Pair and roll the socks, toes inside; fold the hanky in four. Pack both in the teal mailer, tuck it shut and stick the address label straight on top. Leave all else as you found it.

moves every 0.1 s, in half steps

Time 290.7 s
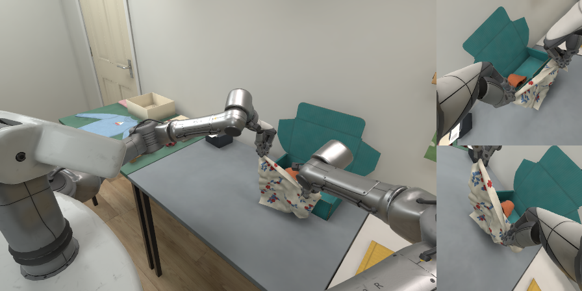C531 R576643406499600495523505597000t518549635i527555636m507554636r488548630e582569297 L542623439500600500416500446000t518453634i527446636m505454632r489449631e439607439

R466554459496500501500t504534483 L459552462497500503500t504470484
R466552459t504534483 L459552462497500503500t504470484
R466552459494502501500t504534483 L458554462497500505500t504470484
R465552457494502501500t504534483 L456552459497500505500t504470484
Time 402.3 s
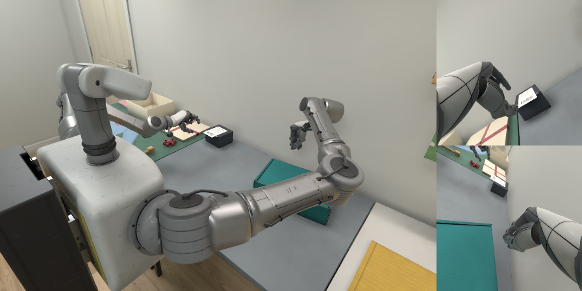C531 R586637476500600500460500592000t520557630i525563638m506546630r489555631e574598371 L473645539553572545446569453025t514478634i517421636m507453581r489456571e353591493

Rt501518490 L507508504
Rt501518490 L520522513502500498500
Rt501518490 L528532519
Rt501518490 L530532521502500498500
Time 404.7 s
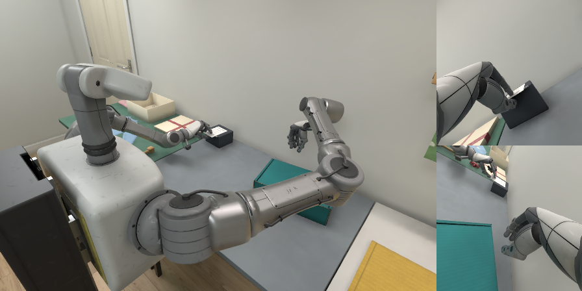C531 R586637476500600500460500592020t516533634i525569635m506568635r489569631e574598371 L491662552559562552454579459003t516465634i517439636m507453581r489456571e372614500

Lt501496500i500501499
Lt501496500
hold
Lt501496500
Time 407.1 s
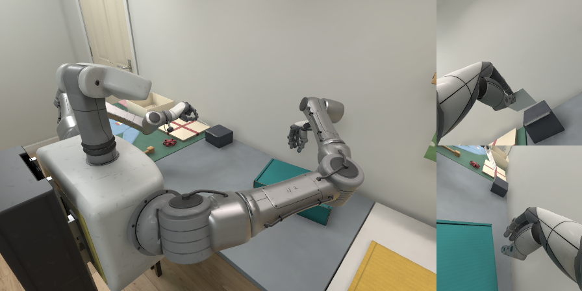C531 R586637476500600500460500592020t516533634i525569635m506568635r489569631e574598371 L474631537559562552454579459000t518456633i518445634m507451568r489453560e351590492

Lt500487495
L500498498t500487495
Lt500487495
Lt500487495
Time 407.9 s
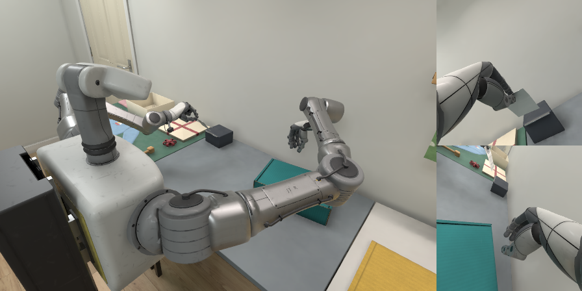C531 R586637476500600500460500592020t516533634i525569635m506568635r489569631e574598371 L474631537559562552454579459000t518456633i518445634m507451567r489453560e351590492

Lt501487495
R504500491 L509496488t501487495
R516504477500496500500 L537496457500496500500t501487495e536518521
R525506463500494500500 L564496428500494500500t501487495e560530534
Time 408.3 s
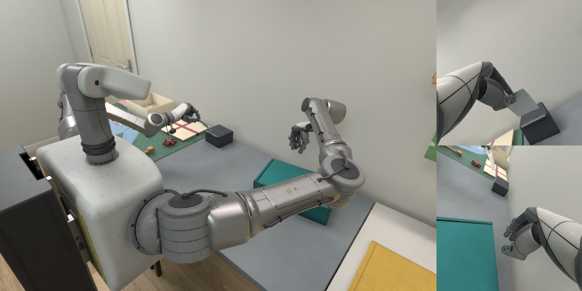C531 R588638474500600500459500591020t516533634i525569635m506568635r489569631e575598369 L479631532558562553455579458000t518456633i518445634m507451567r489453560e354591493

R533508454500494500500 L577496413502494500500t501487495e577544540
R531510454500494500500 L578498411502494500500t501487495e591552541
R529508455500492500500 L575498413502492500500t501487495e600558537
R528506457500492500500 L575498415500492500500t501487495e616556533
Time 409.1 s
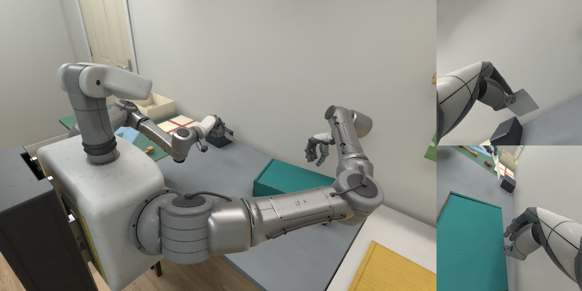C531 R601642456501600500450500587020t516533634i525569635m506568635r489569631e579600357 L510630498552561559459579454000t518456633i518445634m507451567r489453560e397612505

R523508462500492502500 L575498415500492500500t501487495e643544486
R517508469 L575498415500494500500t501487495e642540473
R511508478498496500500 L575498417500494500500t501487495e638534462
R504510484 L573496414500492500500t501487495e634528455
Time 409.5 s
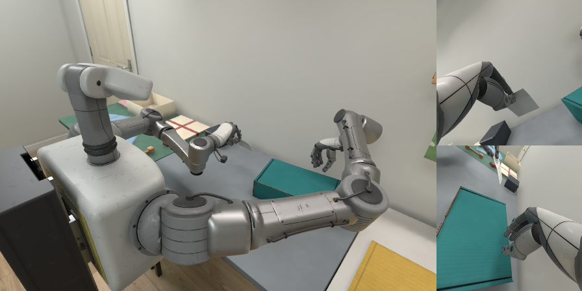C531 R605644451500600500447500585020t516533634i525569635m506568635r489569631e580602354 L526630481549562561462579452000t518456633i518445634m507451567r489453560e425620500

R496510491 L573496414502492500500t501487495e629522446
R493510496 L575498417502494500500t501487495e621518438
R490510500 L575498417500494500500t501487495e612514433
R489508502 L573498416500494500500t501487495e605510428
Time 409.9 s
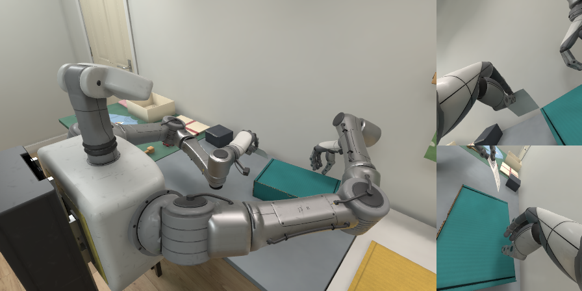C531 R604647450500600500447500585020t516533634i525569635m507568635r489569631e580603353 L542630463546562564464579450000t518456633i518445634m507451567r489453560e451624488

L572496418500494500500t501487495e598508422
L573498424500494498500t501487495e584514419
R496496499 L575504441500496498500t501487495e568510427
L579510461500498500500t501487495e556502437
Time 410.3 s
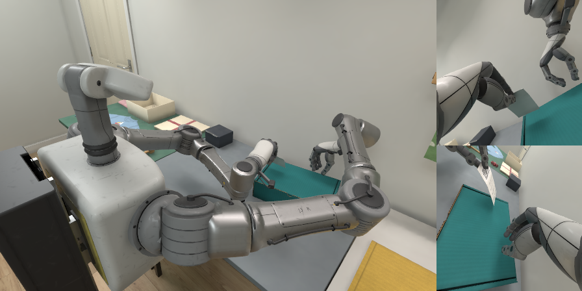C531 R604647450500600500447500585020t516533634i525569635m506568635r489569631e580603353 L558631449543561566466579449000t518456633i518445634m507451567r489453560e470626471

L583514478t501487495e546498445
L585514489t501487495e538496449
L581518494t501487495e534496452
L571520494t501487495e529498455
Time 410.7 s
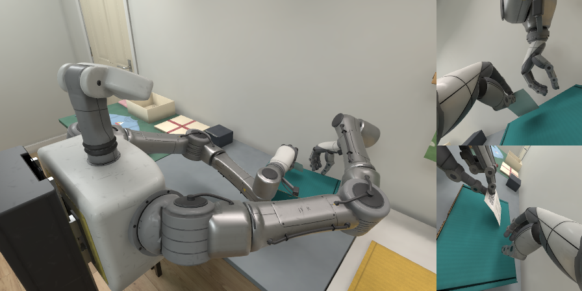C531 R604647450500600500447500585020t516533634i525569635m506568635r489569631e580603353 L576635446542562567466579449000t518456633i518445634m507451567r489453560e479625459

L549524493t501487495e520502466
L525528491t501487495
L504532491498502498500t501487495
L492536488t501487495
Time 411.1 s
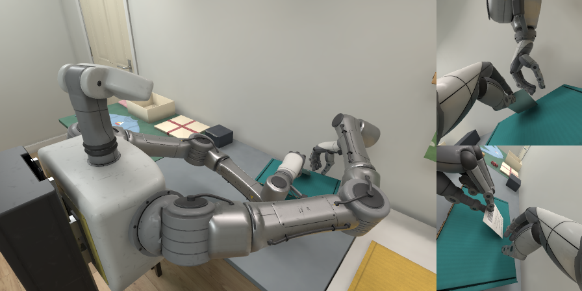C531 R604647450500600500447500585020t516533634i525569635m506568635r489569631e580603353 L581640444542562566466579449000t518456633i518445634m507451567r489453560e482627453

L488536489500502498500t501487495
L487536487t501487495e498518491
L485536484t501487495e504506491
L486534482502500498500t501487495e509496490
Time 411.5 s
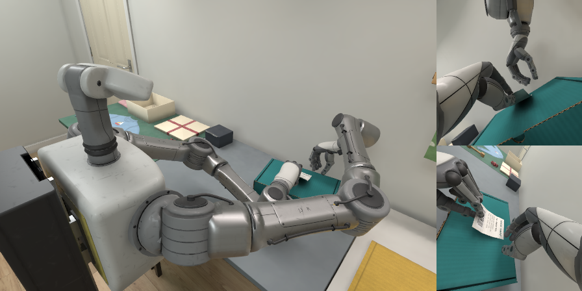C531 R604647450500600500447500585020t516533634i525569635m506568635r489569631e580603353 L579648442543561566467579449000t518456633i518445634m507451567r489453560e481630452

L486534480505500497500t501487495e509494488
L487530485507500495500t501487495e509496486
L492516492t501487495e506496491
Lt501487495
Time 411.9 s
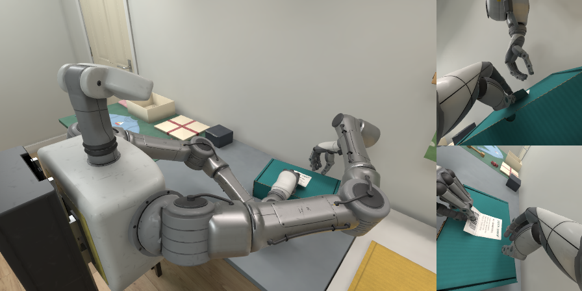C531 R604647450500600500447500585020t516533634i525569635m506568635r489569631e580603353 L577654439545557569469582453000t518456633i518445634m507451567r489453560e483629450

Lt501487495
L496498499t501486495
Lt501486495
Lt501487495
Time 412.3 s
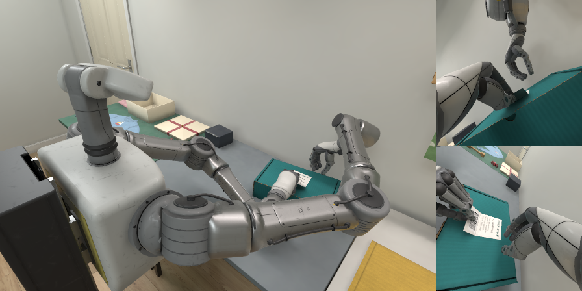C531 R603647450500600500447500585020t516533634i525569635m507568635r489569631e580603353 L577655439545557569468582452000t518456633i518444634m507451567r489453560e483629450

R496498501 L496498501t501487495
R493498503 L493498503t501487495
Lt501487495
R496496501 L496498501t501487495
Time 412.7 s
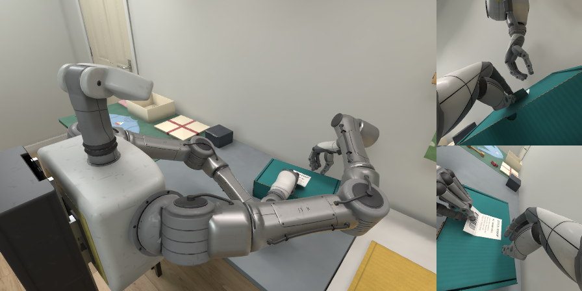C531 R603647451500600500447500585020t516533634i525569635m506568635r489569631e580603353 L577655439545557569468582452000t518456633i518444634m507451567r489453560e482629451

Lt501487495
Lt501487495
L498498500500498500500t501487495
L500498500500494500500t501487495
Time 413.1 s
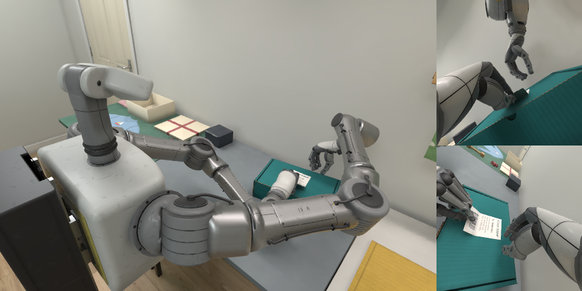C531 R603647451500600500447500585020t516533634i525569635m506568635r489569631e580603353 L577655439544557569469582452000t518456633i518444634m507451567r489453560e483629450

L502498500500492500500t501487495
L502498500500492500500t501487495
L500496498500494500500t501487494
L498496500t501487494
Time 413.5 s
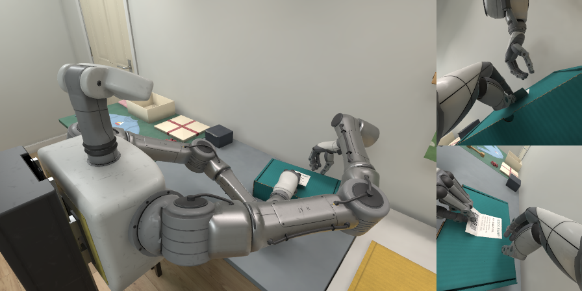C531 R603647451500600500447500585020t516533634i525569635m506568635r489569631e580603353 L578655439540557571471582450000t518456633i518444634m507451567r489453560e484630447

Lt501487495
Lt501487495
Lt501486495
R487502503 Lt500493498i501506498
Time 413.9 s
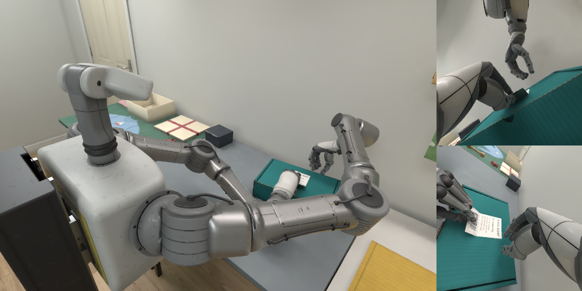C531 R603647451500600500447500585020t516533634i525569635m506568635r489569631e580603353 L578655439540557571471582450000t518456633i518445634m507451567r489453560e484630447

R469508511 Lt500500499i500500501
R455512518 Lt500501500i500499500
R450512519
R450514519502498500500 Lt500501500i500499499
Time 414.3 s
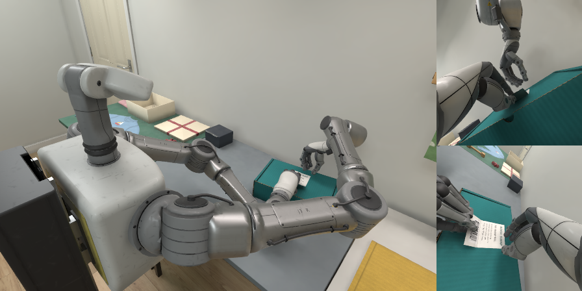C531 R596650454500600500447500585020t516533634i525569635m506568635r489569631e580605353 L578655439540557571471582450000t517457633i518443635m507451567r489453560e484630447

R455514518 Lt500501500i500498500
R462516514 Lt499505500i499495500
R473520508500500500500 Li499496500
R483524502 Lt499505500
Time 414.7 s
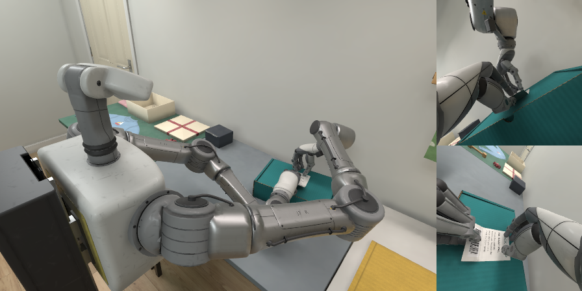C531 R588654457500600500446500584020t516533634i525569635m506568635r489569631e580608354 L578655439540557571471582450000t517462633i518439634m507451567r489453560e484630447

R492526500 Li500499500
R494520499
R497510497
Lt500499499
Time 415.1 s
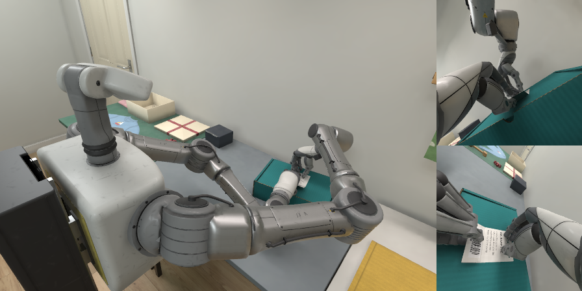C531 R588656457500600501446500584019t516533634i525569635m506568635r489569631e579610354 L578655439540557571471582450003t516464633i518439634m507451567r489453560e484630447

Rm500502501 Lt500498499
hold
Lt501498500
Lt501497500
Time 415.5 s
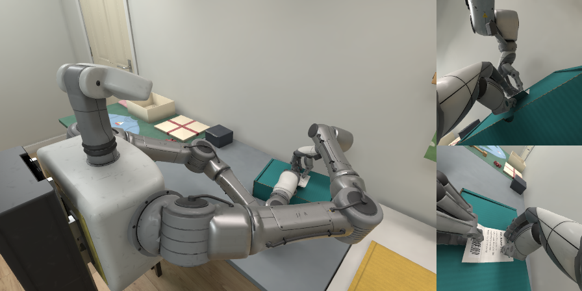C531 R588656457500600501446500584019t516533634i525569635m506568635r489569631e579610354 L578655439540557571471582450002t516463633i518439634m507451567r489453560e484630447

hold
Ri499500501m500503501
hold
hold
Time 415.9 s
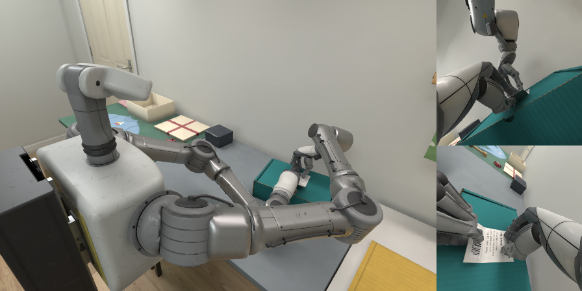C531 R588656457500600501446499584020t516532634i524568636m506569635r489569631e579610354 L577655439540557571471582450000t517462633i518439634m507451567r489453560e484630447

hold
Ri500501500m500502501
L500498500
hold
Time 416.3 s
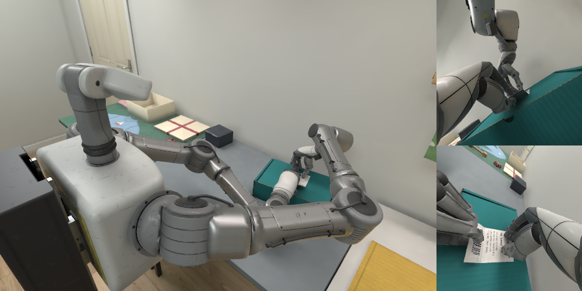C531 R588656457500600501446499584020t516533634i524568635m506569635r489569631e579610354 L578654439540557571471582450000t517461633i518439634m507451567r489453560e484630447

Ri501501500
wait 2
L497498497
L495498495
Rm500501502 L494498492
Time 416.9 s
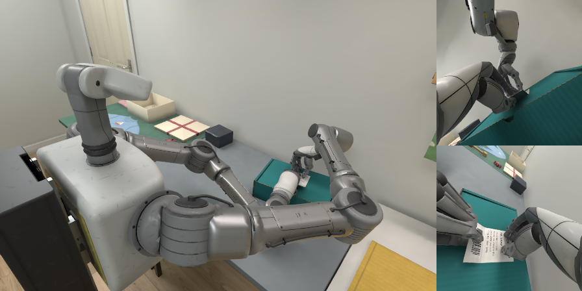C531 R588656457500600501446499584020t516533634i525568635m506569635r489569631e579610354 L578655439540557571471582450000t517462633i518439634m507451567r489453560e484630447

L492498490
L491496488
L491494488t501497499
L492494490
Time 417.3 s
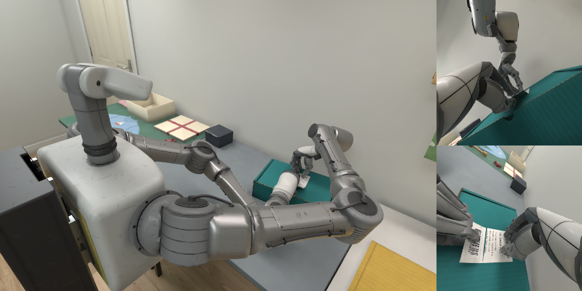C531 R588656457500600501446499584019t516533634i525569635m506567635r489569631e579610353 L577655438540557571471582450001t516463633i518439634m507451567r489453560e484631446

Lt501498499
Ri499500500 Lt500501500i500498500m500501503r500501503
Rm501504501 Lt499503501i499496501m500501505r500501505
Lt499504501i499496501m500501509r500501506
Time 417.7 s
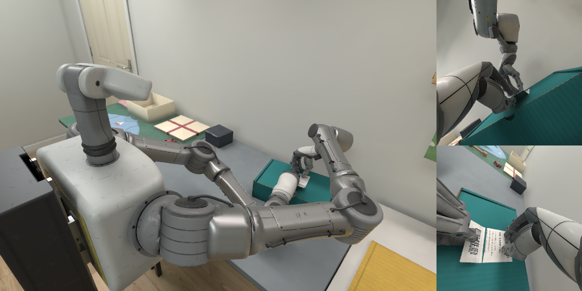C531 R588656457500600501446499584019t516533634i525569635m506567635r489569631e579610354 L576654436541557571471582450001t517462633i518437634m507452570r489454562e484631446

Li499497501m500500506r500501506
Rt500499500 L498500502t500502501m500500503r500501505
Rm500504501 Lt500502501i500499500m499500502r500502505
Ri500499500 Lm499500502
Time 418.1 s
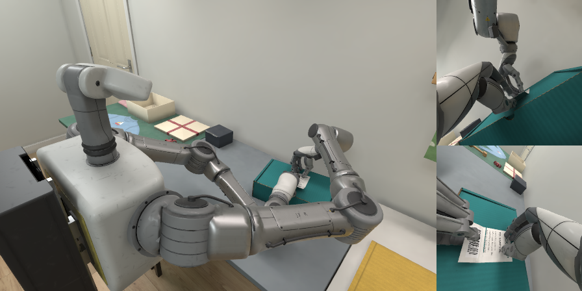C531 R588657457500600501446499584020t516533634i524569635m507568635r489569631e579610354 L576655437540557571471582450005t516465634i517434635m507453576r489456569e484631446

L498498502
Lm500500502
Lm500500502
Ri501500500m499502501 L496498499
Rt500499501m499502502 L495494495m500500502
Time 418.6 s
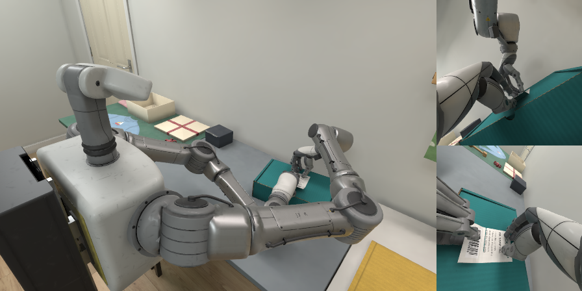C531 R588657457500600501446499584020t516533634i525568635m507570635r489569631e579610354 L576654437540557571471582450006t516465634i517434635m507453579r489457571e484631446

L492494492
L491494488
Rm500502501 L487496485
L486498480
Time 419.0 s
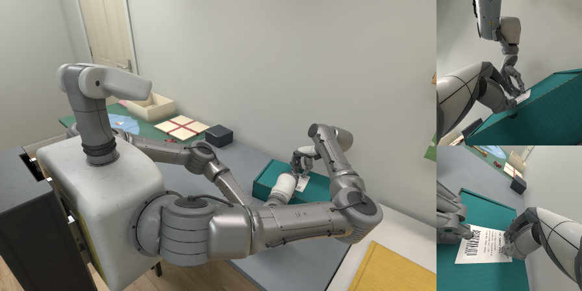C531 R588656457500600501446499584020t516533635i525568635m506569636r489569631e579610354 L574653434541557571471582450006t516466634i517434635m507453580r489457571e484631446

L489500485
L493500494
Rm500501501
hold
hold
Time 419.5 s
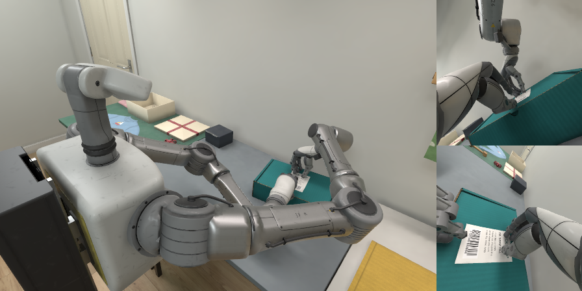C531 R588656457500600501446500584020t516533635i525568635m506569636r489569631e579610354 L573654432541557571471582450006t516466634i517434635m507453580r489457571e484632445

L478488507498514502500e485484546
Rt500498500 L455476516495528503500
L440468527493534505500
R498508498 L437468533490532506500
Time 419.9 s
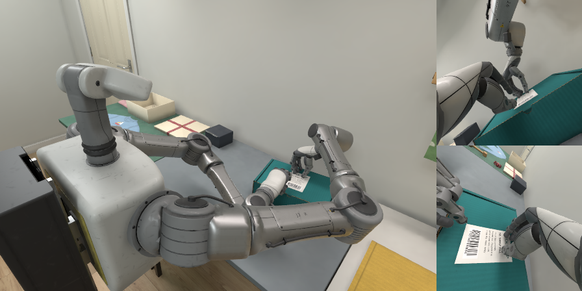C531 R587656457500600501446500584020t516532634i525568635m506569635r489569631e579610354 L566650435550560562462580453006t516466634i517434635m507453580r489457571e478628460

R495496487t500499500m501501501e505492489 L429466539490526508500e433466606
R487484475498502500500 L421462548489520512500e425462602
R475484457 L416458553489518512500e416460598
R464492451500502500500t500501500m500499499 L411458556489516514500e407460592
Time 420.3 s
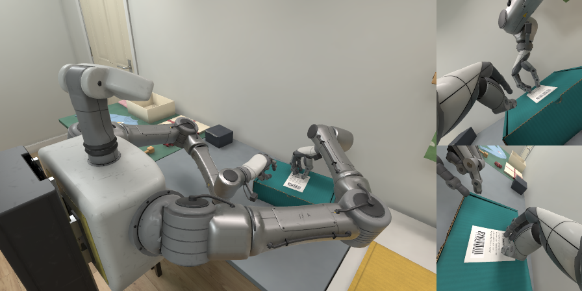C531 R586655453501600500447500585022t515531634i525568635m507570636r489569631e581608348 L552643443555568549449573455006t516466634i517434635m507453580r489457571e463621481

R474510463 L413456558486514517500e401456584
R489522485i499500500 L419452559483512521500e396450577
R498518500 L424452563482510523500e394442568
L429456560482508523500e397440556
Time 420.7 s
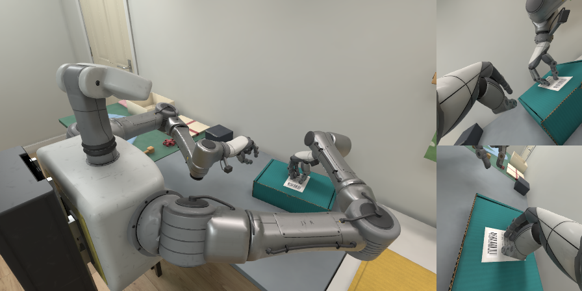C531 R582657448501600500448500585020t515532634i525568635m507568635r489569631e582609342 L535635455548580536435560453006t516466634i517434635m507453580r489457571e442610497

R498508500 L455470537488506516500
R497506497t500501500 L481486512
R494494490m499501501
R488482481
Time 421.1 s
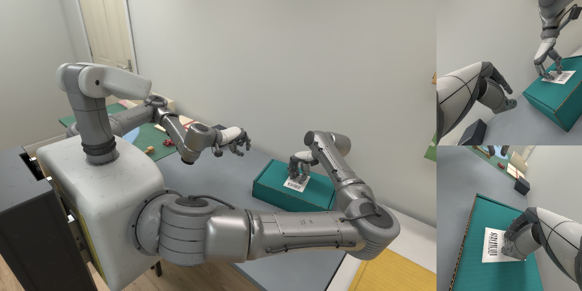C531 R582657448500600500447500585020t516532634i524568635m507568635r489569631e582609342 L529631459544585530430553452006t516466634i517434635m507453580r489457571e433605501

R475482466i501501500
R466492453
R476512464
R489524483m501500499
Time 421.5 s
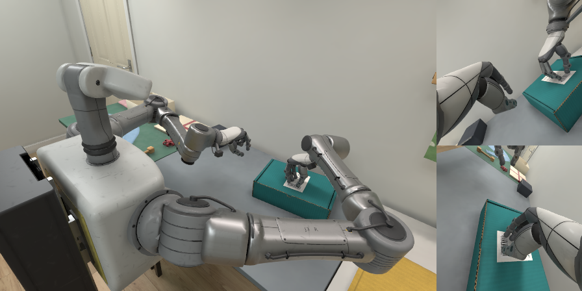C531 R577656440501600500447500585020t516533634i525569635m506569636r489569631e583608333 L529631459544585530430553452006t516466634i517434635m507453580r489457571e433605501

R496520499
hold
Ri499500500
R498506500
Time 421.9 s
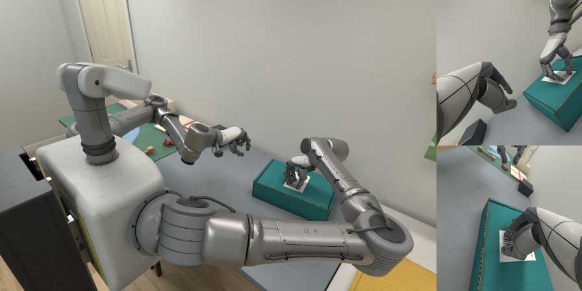C531 R577657440501600500447500585020t516532634i525569635m507569635r489569631e582609333 L529631459544585530430553452006t516466634i517434635m507453580r489457571e433605501

R498494498
R497480495m500500501
R497478497
hold
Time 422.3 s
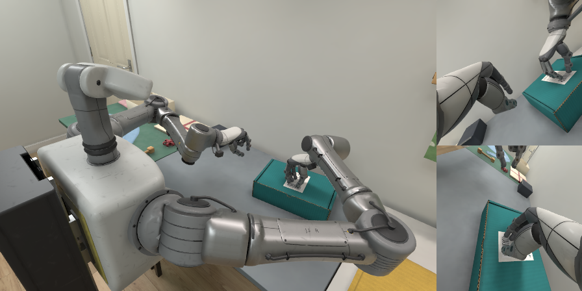C531 R577654439500600500447500585020t516533634i524569635m507569636r489569631e583608333 L529631459543585530430553452006t516466634i517434635m507453580r489457571e433605501

hold
hold
R498498500
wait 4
R500456492t499497500i501503501m500503500r500504500 L495492503497500505500t499504500i499496500
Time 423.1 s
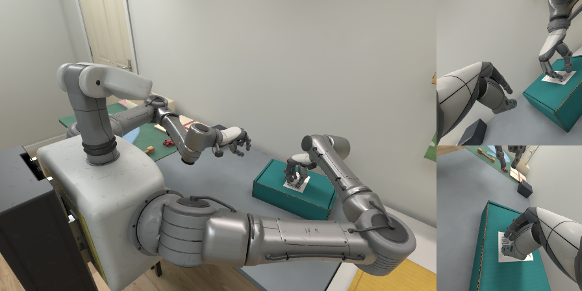C531 R577654439500600500447500585020t516533634i524569635m507569636r489569631e583608333 L529631459543585530430553452006t516466634i517434635m507453580r489457571e433605501

R506418483t499493500i501507501m500507500r500507500 L492484506491500512500t499507500i499492500
R531414464500512500500t498490500i500510500m500510500r500510500 L490478510488500516500t498510499i499489500
R555438447500524500500t498489500i500511500m500511500r500511500 L490478510490500516500t498511499i499488500
R574454437500530500500t498489500i500511500m500511500r500511500 L491480510490498516500t498511500i500489500
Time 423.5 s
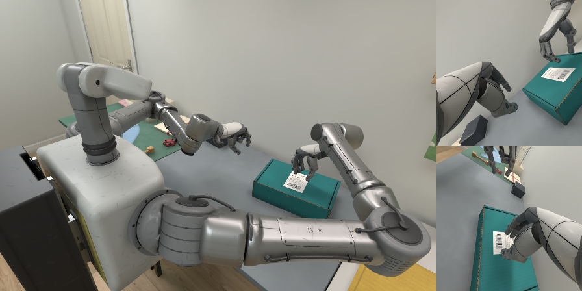C531 R583640433500600500455500589039t514523634i525579636m507579636r489579631e583600326 L527628461535591524425542449021t514475634i516423635m507453581r489457571e431599502

R581460432500530500500t498489500i500511500m500511500r500511500e497468442 L492482508491498514500t498511500i500489500
R584462431500530500500t498489499i500511499m500511499r500511500e494466445 L492488506494500509500t498511500i500489500
R584462431500530500500t499491499m500508499r500509500 L493494503497500503500t498510500i500490500
R582462431500530500500i500505500r500505500
